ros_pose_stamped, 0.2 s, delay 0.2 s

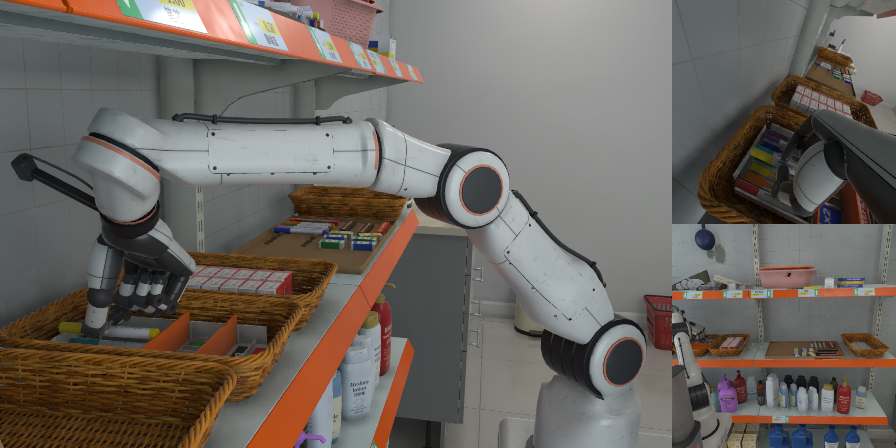R 700 273 46, 30 7 -95, 6 -100 -6, 0, tips 24 52 154, 26 81 157, 9 64 89, -14 61 80, -31 59 73. Base. Camera 227 1009 357, 22 -96 -19, -97 -23 1
pose: {position: {x: 0.6998, y: 0.2726, z: 0.0463}, orientation: {x: -0.988, y: -0.026, z: -0.150, w: 0.033}}
gripper: {position: 0.0000}
thumb: {thumb_x: 0.0245, thumb_y: 0.0520, thumb_z: 0.1544}
index: {index_x: 0.0258, index_y: 0.0812, index_z: 0.1569}
middle: {middle_x: 0.0094, middle_y: 0.0639, middle_z: 0.0886}
ring: {ring_x: -0.0140, ring_y: 0.0612, ring_z: 0.0795}
little: {little_x: -0.0310, little_y: 0.0592, little_z: 0.0726}
base: {forward: 0.0000, left: 0.0000, turn_left: 0.000}

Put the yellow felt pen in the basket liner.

pose: {position: {x: 0.6993, y: 0.2838, z: 0.0403}, orientation: {x: -0.987, y: -0.025, z: -0.152, w: 0.040}}
thumb: {thumb_x: 0.0251, thumb_y: 0.0551, thumb_z: 0.1528}
index: {index_x: 0.0266, index_y: 0.0774, index_z: 0.1547}
middle: {middle_x: 0.0094, middle_y: 0.0640, middle_z: 0.0885}
ring: {ring_x: -0.0142, ring_y: 0.0616, ring_z: 0.0791}
little: {little_x: -0.0303, little_y: 0.0590, little_z: 0.0730}
